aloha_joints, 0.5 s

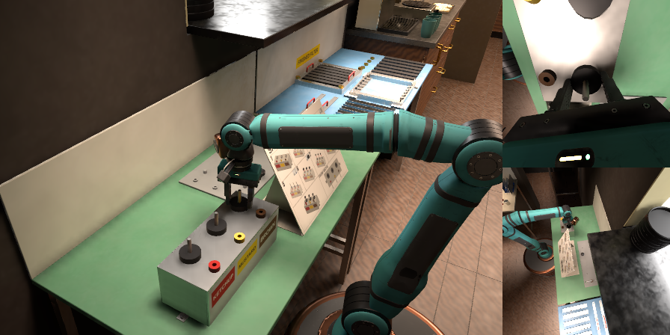R joints -13 -18 118 0 80 87, 457 92 946, 0 0 -100, 96 28 0, 51. Base. Camera -27 892 1666, 41 -73 -54, -86 -51 3
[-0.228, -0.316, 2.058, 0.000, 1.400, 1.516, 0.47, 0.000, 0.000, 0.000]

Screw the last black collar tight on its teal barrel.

[-0.226, -0.316, 2.056, 0.000, 1.404, 1.534, 0.61, 0.000, 0.000, 0.000]
